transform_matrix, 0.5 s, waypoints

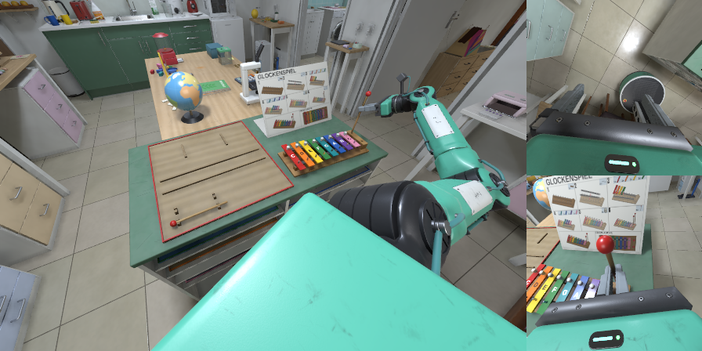R 312 -912 177, 88 -5 -48, -5 -100 0, 7. L 442 445 319, 0 0 -100, 0 -100 0, 110. Base. Head -46 48. Camera 106 -58 579, 46 -48 -75, -72 -69 0
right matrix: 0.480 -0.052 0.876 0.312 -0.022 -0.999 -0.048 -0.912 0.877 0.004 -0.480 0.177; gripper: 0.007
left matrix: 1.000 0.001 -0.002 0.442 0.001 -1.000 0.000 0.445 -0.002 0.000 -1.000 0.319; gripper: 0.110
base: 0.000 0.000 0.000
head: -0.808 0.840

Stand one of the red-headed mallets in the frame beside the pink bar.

right matrix: 0.480 -0.053 0.876 0.311 -0.022 -0.999 -0.048 -0.912 0.877 0.004 -0.480 0.165; gripper: 0.000
left matrix: 1.000 0.001 -0.001 0.442 0.001 -1.000 0.000 0.445 -0.001 0.000 -1.000 0.319
